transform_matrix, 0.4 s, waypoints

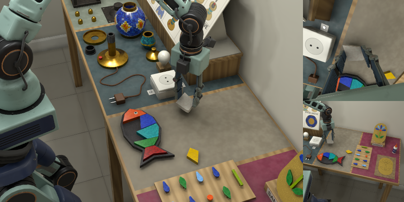R 495 -156 58, 1 0 -100, 43 -90 0, 49. Camera -96 -925 959, 37 62 -69, 86 -52 0
matrix: 0.903 0.429 0.006 0.495 0.429 -0.903 0.001 -0.156 0.006 0.002 -1.000 0.058; gripper: 0.049

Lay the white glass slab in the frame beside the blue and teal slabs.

matrix: 0.996 0.088 0.001 0.371 0.088 -0.996 -0.001 -0.151 0.000 0.001 -1.000 0.067; gripper: 0.040
